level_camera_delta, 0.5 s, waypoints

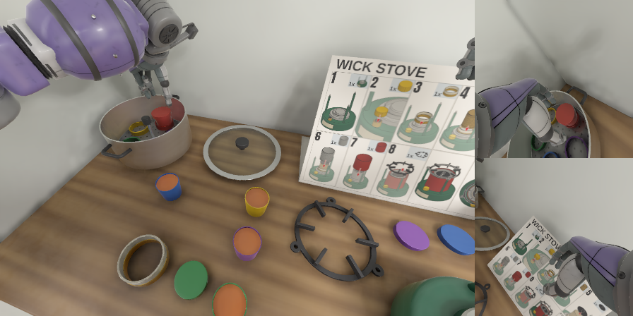R 355 116 259, 0 100 0, -5 0 100, 40, tips 15 19 125, 24 74 125, 7 74 125, -10 40 66. L -222 270 488, 0 100 0, 81 0 -59, 63, tips 14 -8 125, 21 -86 125, 4 -86 125, -10 -43 56. Base. Head 3 47. Camera 1269, 0 73 68, 100 0 0

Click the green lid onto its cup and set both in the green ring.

R500500500500500500499t500500500r500500500 L641512350500565500499t500500500i500500500m501500500r500500500 B500500500
